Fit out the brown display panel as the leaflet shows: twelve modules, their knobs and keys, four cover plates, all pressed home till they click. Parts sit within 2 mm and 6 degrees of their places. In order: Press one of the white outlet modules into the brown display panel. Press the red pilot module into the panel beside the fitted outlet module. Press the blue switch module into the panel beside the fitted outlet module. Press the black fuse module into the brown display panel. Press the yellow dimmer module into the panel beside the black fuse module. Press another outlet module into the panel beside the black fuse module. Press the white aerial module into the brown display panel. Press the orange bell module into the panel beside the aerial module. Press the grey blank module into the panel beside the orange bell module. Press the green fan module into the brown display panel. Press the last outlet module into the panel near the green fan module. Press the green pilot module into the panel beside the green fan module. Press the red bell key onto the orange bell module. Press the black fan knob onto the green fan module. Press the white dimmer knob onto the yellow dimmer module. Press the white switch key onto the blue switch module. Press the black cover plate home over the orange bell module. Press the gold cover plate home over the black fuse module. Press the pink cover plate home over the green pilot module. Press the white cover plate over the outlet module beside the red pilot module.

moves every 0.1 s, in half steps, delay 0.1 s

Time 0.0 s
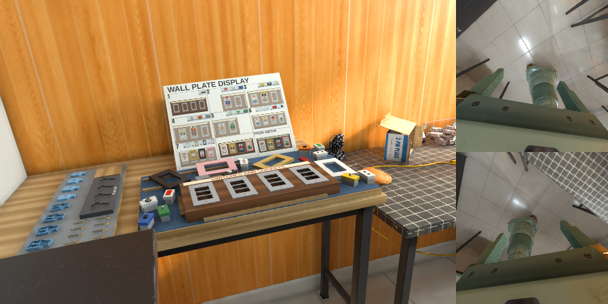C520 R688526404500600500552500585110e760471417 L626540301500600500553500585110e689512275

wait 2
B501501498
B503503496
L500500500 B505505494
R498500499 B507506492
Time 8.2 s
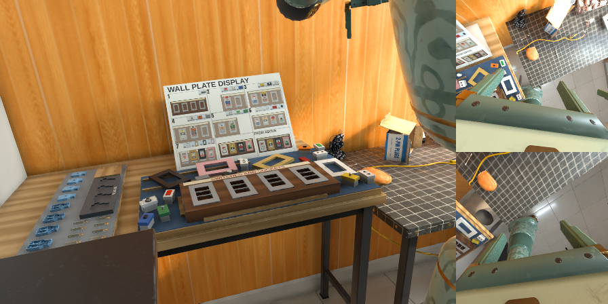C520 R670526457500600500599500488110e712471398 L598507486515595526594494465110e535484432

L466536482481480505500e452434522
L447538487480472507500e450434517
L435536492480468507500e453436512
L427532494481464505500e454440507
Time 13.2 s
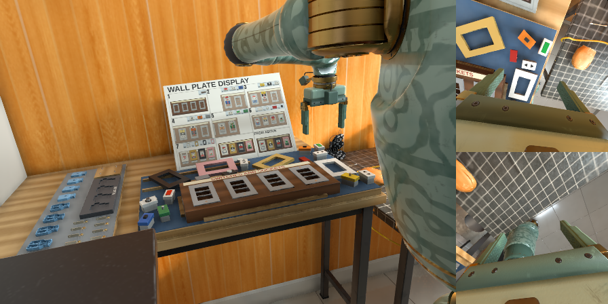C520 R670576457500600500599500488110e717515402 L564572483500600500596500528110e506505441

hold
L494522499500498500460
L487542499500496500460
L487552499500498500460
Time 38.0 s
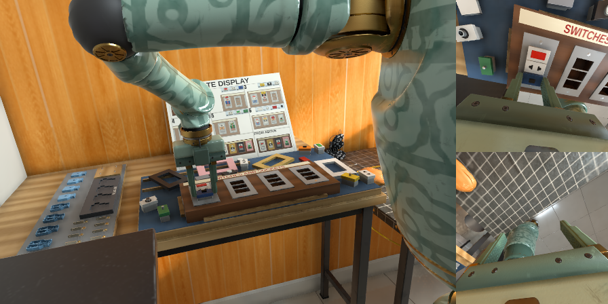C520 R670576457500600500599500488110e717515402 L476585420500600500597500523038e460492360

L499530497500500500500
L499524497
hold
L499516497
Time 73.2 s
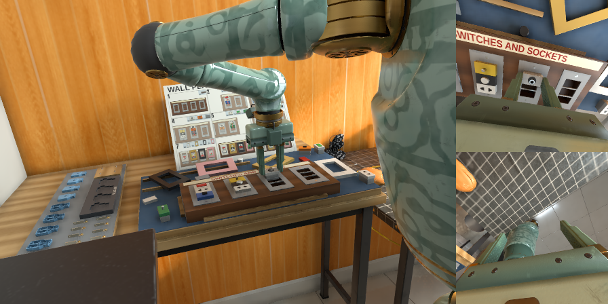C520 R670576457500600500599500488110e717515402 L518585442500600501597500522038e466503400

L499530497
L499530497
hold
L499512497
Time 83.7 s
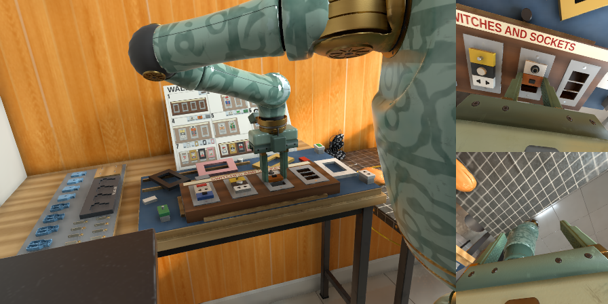C520 R670576457500600500599500488110e717515402 L519587437500600501597500523038e465504398

L500512500
L500504500
L500502500
hold
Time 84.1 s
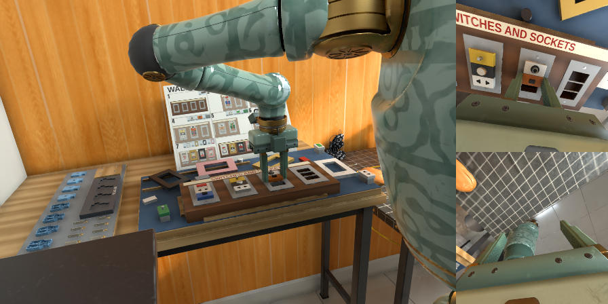C520 R670576457500600500599500488110e717515402 L519587437500600501597500523038e465504397

hold
hold
L500500500
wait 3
L500500500500500500510
hold
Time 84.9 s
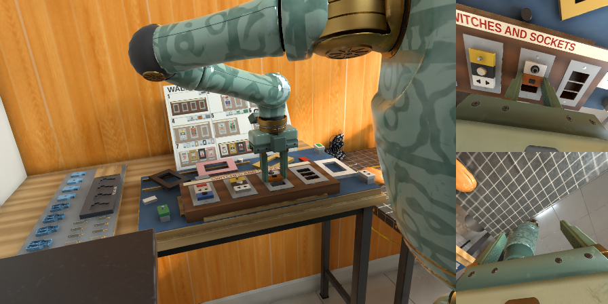C520 R670576457500600500599500488110e717515402 L519587437500600501597500523038e465504398

hold
hold
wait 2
L501496498
L501480498
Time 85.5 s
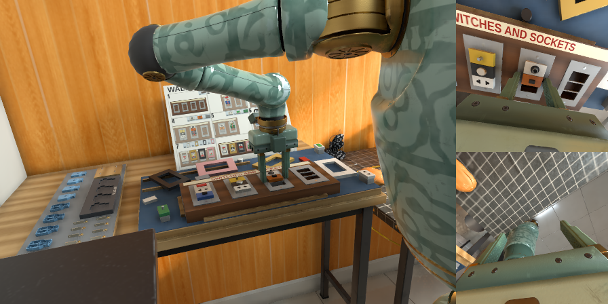C520 R670576457500600500599500488110e717515402 L519587437500600501597500523048e465504398

L497462501
L468460511500498500500
L429470525500496500500
L404486536500494500500
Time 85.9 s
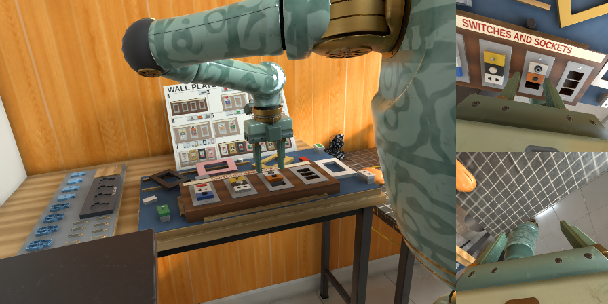C520 R670576457500600500599500488110e717515402 L515580438500600501597500524048e464502394

L395498540500494500500
L395504540500496500500
L396508538499496502500
L397512536499494502500
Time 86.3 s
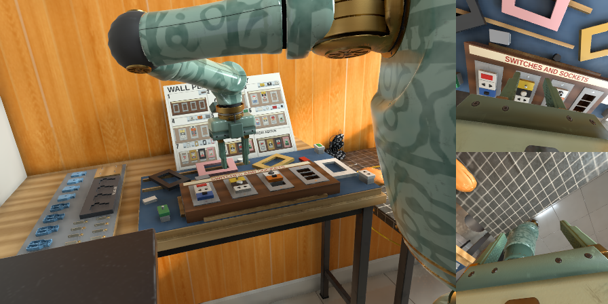C520 R670576457500600500599500488110e717515402 L492580447501600501596499528048e462499386

L404516536
L424520529502496501500
L449522519
L474520508
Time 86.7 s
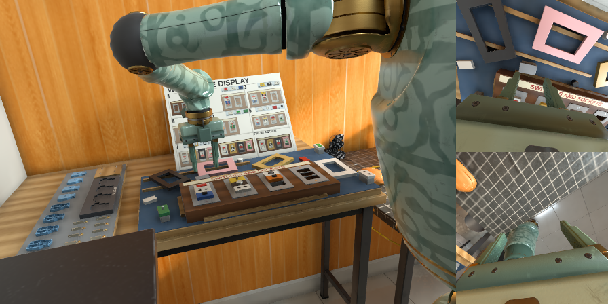C520 R670576457500600500599500488110e717515402 L474583454501600500595499531048e462500388

L492516502
L500510500
L500506500
hold
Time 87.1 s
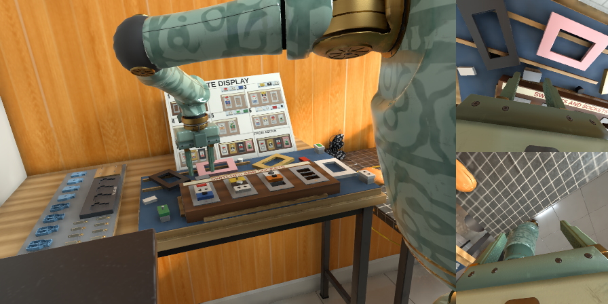C520 R670576457500600500599500488110e717515402 L472586454500600501595500531048e462501389

hold
hold
L501510498
L501520498
L501520498
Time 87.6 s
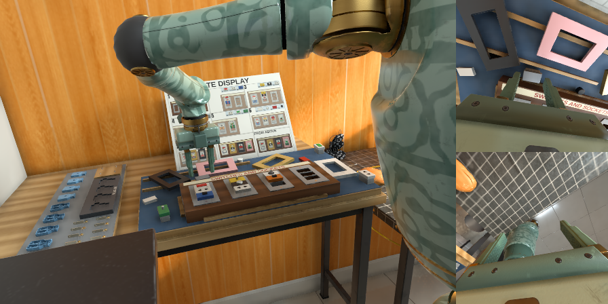C520 R670576457500600500599500488110e717515402 L471588454500600501595500531048e462501390

L500514500
hold
hold
L500500500
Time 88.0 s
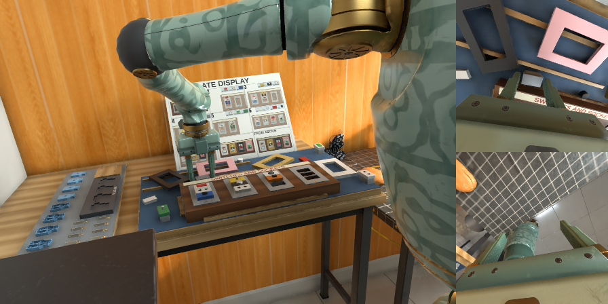C520 R670576457500600500599500488110e717515402 L471591454500600501595500531048e463502391

hold
L501500498500498500479
hold
hold
L500498500
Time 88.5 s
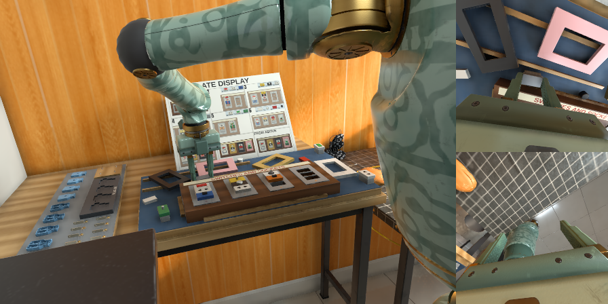C520 R670576457500600500599500488110e717515402 L472591454500600501595500532038e463502391

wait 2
L500494500
L500470500
L508444495
L537430480500502500500
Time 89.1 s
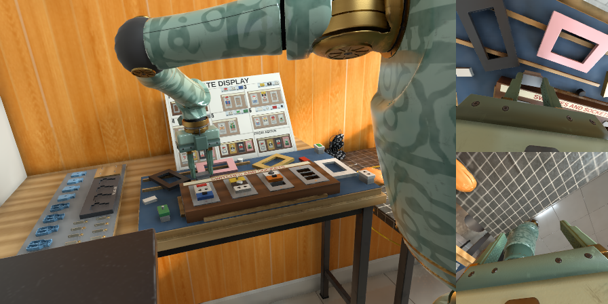C520 R670576457500600500599500488110e717515402 L472587454500600501595500532038e463501390

L573428464500504500500
L599442452500506500500
L612460446498506499500
L618476442498506499500
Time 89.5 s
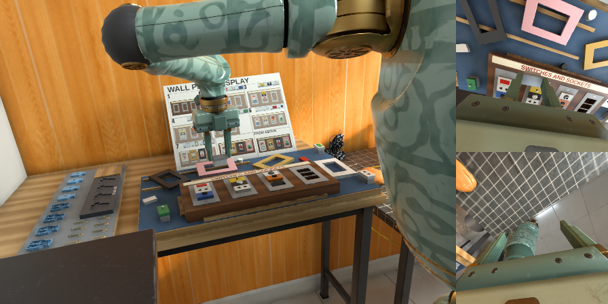C520 R670576457500600500599500488110e717515402 L488573446499600502596500529038e461497383

L618488442498506499500
L618500442498506499500
L609512446498506496500
L575528463
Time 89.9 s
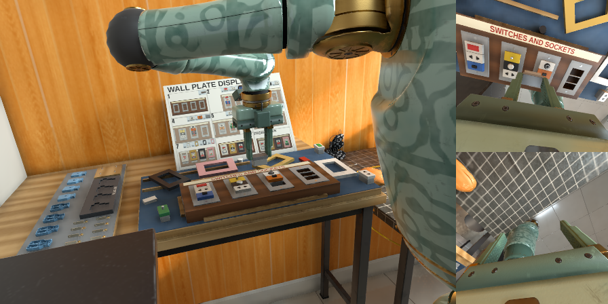C520 R670576457500600500599500488110e717515402 L513572434499600501597501525038e461498386

L538542479
L514538492e507510520
L504524498e504502512
L501512498
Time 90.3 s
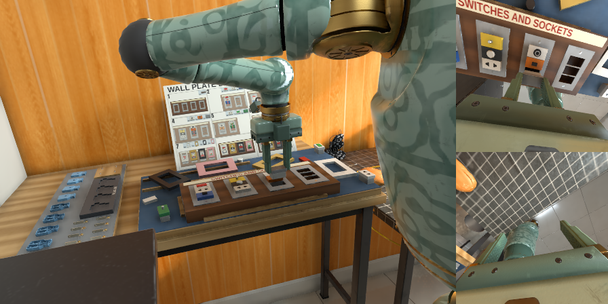C520 R670576457500600500599500488110e717515402 L521579431500600500597500524038e463502392

L499510497
L500508500
hold
L500500500
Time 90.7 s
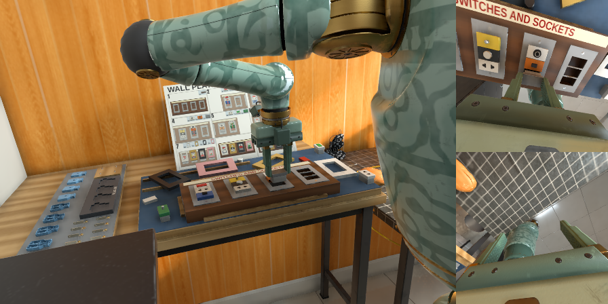C520 R670576457500600500599500488110e717515402 L521581431500600500597499524038e464502393

hold
hold
L498504499502502501500
L497508498
L498512499
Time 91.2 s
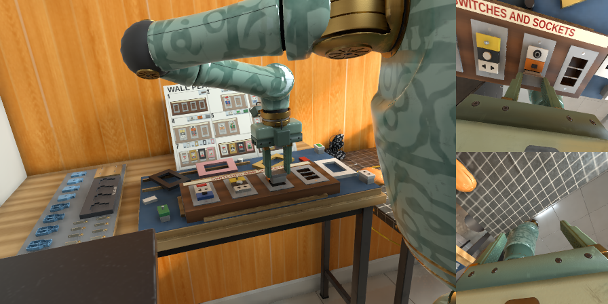C520 R670576457500600500599500488110e717515402 L521582431500600501597500523038e464502393

L500514500
L501514498
L500510500
L500508500
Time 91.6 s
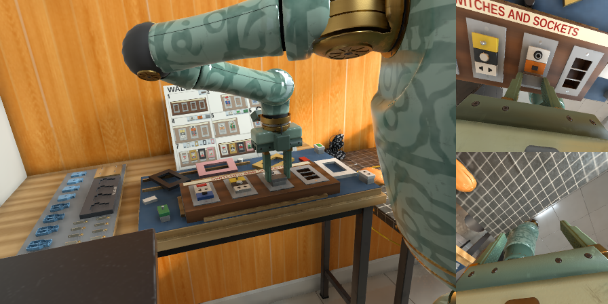C520 R670576457500600500599500488110e717515402 L520585431500600501597500523038e464503394

hold
hold
hold
L500512500
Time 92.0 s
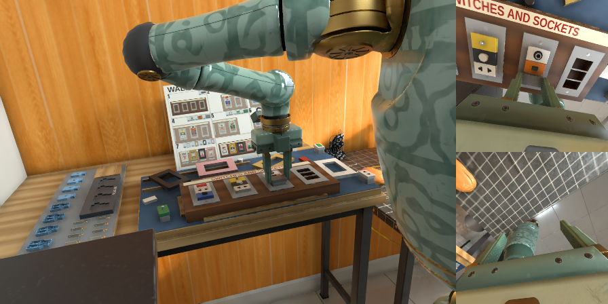C520 R670576457500600500599500488110e717515402 L520585431500600501597500523038e464503394

L500520500
L498524499
L498530499
L498528499
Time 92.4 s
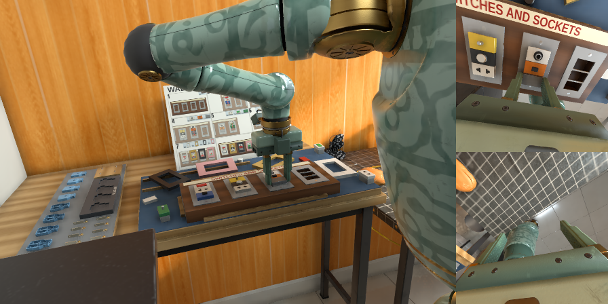C520 R670576457500600500599500488110e717515402 L521587431500600502597500523038e464504395

hold
L498512499
L498504499
L498502499
hold
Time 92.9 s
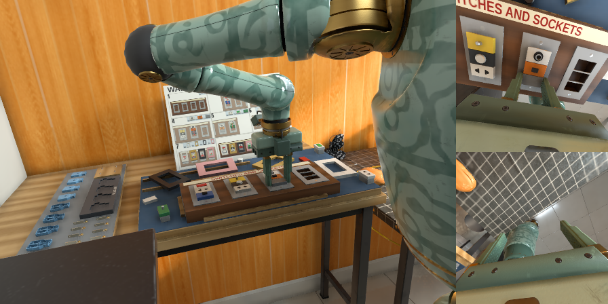C520 R670576457500600500599500488110e717515402 L521587431500600502597500523038e464504395

hold
hold
L500500500
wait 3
L498500499500500500510
hold
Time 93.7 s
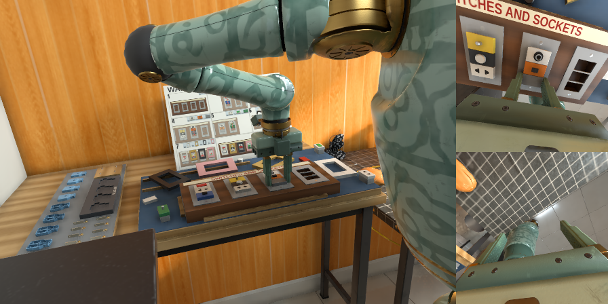C520 R670576457500600500599500488110e717515402 L521587431500600501597500523038e464504395

hold
L501500498
hold
hold
L500496500
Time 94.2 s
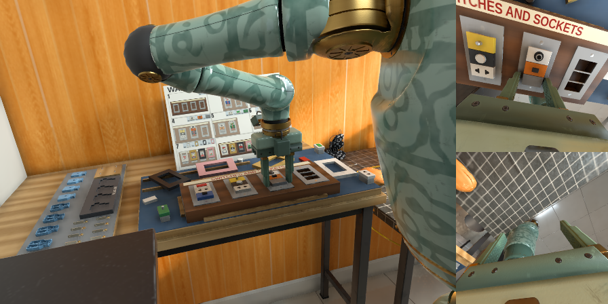C520 R670576457500600500599500488110e717515402 L520587431500600501597500523048e464504395

L498478499498502499500
L496456500
L467452492500520500500
L429464483500544500500
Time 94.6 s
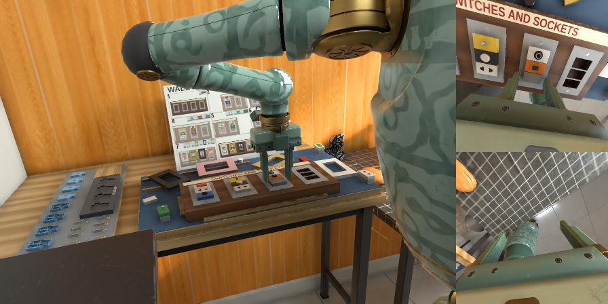C520 R670576457500600500599500488110e717515402 L520583431500600501598499522048e464503393

L405480476500556500500
L399490475499560502500
L400498476499562502500
L402502477499562502500e500480426
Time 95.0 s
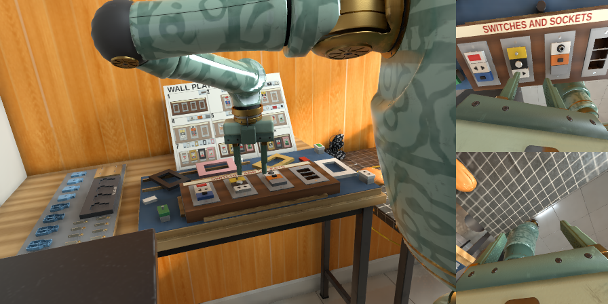C520 R670576457500600500599500488110e717515402 L502577426501600501599499485048e460495374

L400504476502560501500e505490429
L399506475502562501500
L399510475499562502500
L400512476499562502500
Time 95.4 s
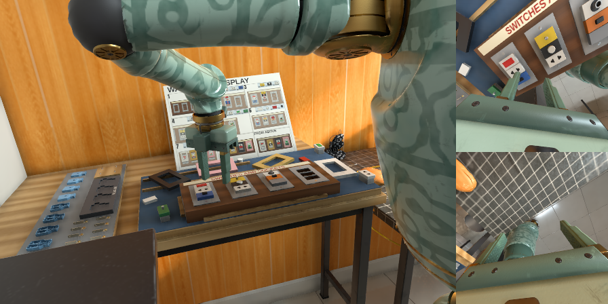C520 R670576457500600500599500488110e717515402 L481578421501600501582500443048e461491359

L402514477499560502500e505504468
L404516478502558501500
L423520480502548501500
L445520486499536502500
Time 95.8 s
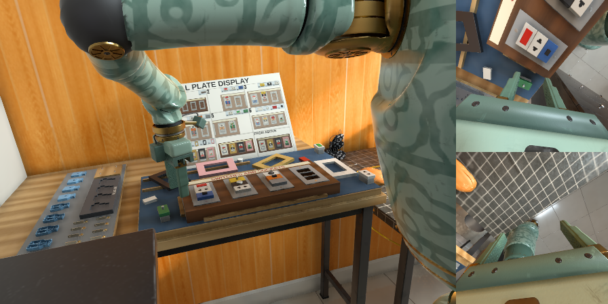C520 R670576457500600500599500488110e717515402 L459582416501600501550500413048e462492352

L471518494499520502500
L489514498
L498508499
L501504498
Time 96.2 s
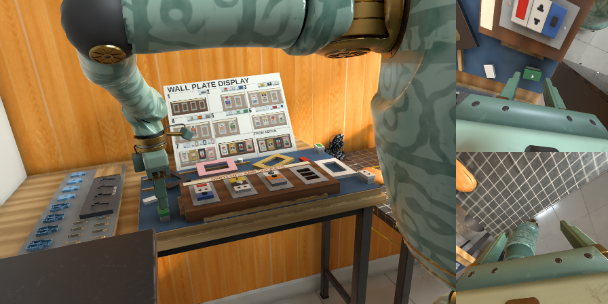C520 R670576457500600500599500488110e717515402 L452586414501600500535500406048e461493353

L503502499
hold
L500500500500502500500
hold
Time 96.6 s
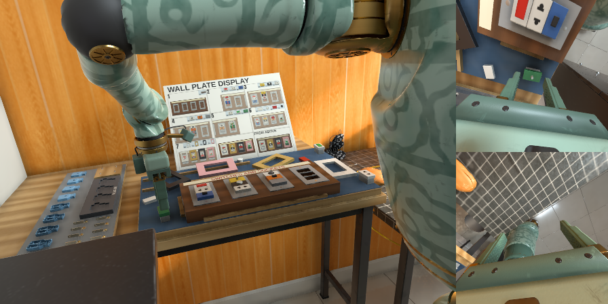C520 R670576457500600500599500488110e717515402 L452586414500600500535500406048e461493353

hold
L499512497
L499522497
L500522500
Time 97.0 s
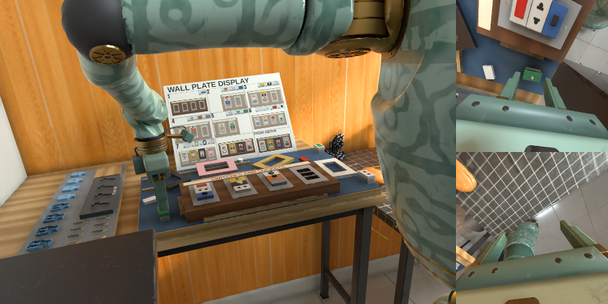C520 R670576457500600500599500488110e717515402 L452587414500600500534500406048e461493354

L500516500e499510506
L500508500
hold
hold
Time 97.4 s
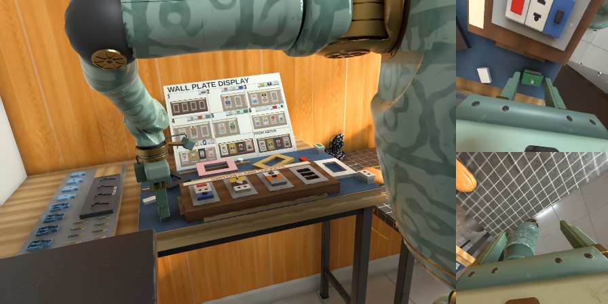C520 R670576457500600500599500488110e717515402 L452591414500600500534500406048e461495355

hold
L500500500500500500479
hold
hold
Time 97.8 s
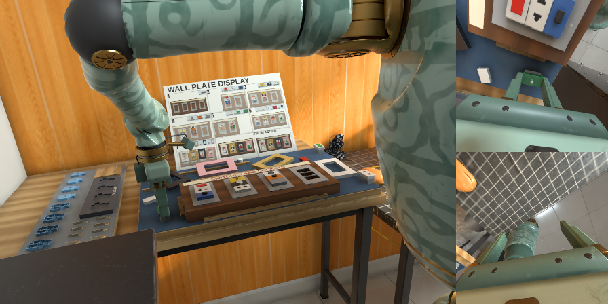C520 R670576457500600500599500488110e717515402 L452591414500600500534500406038e461494355

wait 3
L501486498
L501460498
L521444503502490501500
L561442515500472500500
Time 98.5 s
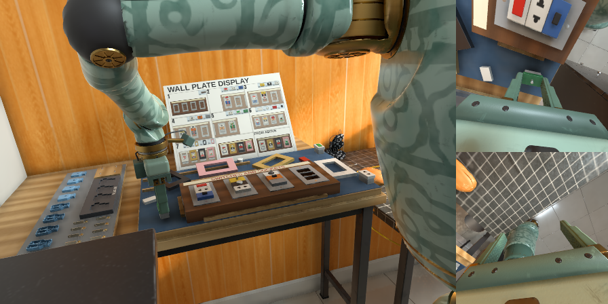C520 R670576457500600500599500488110e717515402 L452587414500600501534500406038e461493353

L593452523500458500500e500486500
L610466526500452500500e497494521
L616478528501448498500e494498538
L621486528499446497500e491504555
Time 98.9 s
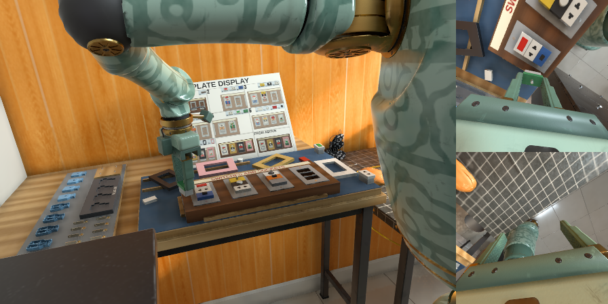C520 R670576457500600500599500488110e717515402 L469577418499600501558502419038e462490353

L620490530499446497500e491514567
L618494529499444497500e494522580
L619496527501444498500e498528590
L619498527501444498500e505534601
